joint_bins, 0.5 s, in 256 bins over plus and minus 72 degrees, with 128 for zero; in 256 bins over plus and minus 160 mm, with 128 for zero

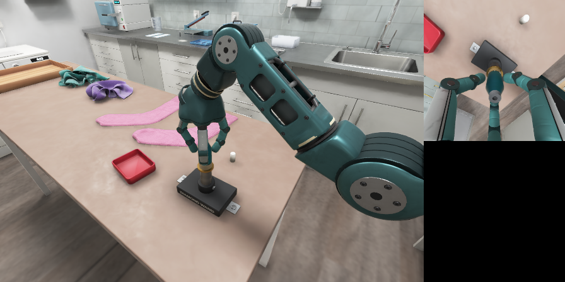R joints 10 47 79 7 -86 171, 650 -85 154, 0 0 -100, -100 -2 0, 40, tips 0 -28 152, 24 14 153, -25 14 153. Torso joints 845. Base. Camera 442 226 460, 41 -69 -60, -86 -50 -2

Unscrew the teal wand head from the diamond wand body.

128 128 129 129 128 127 52 128 131 128 124 126 128 132 126 128 128 128 128 128
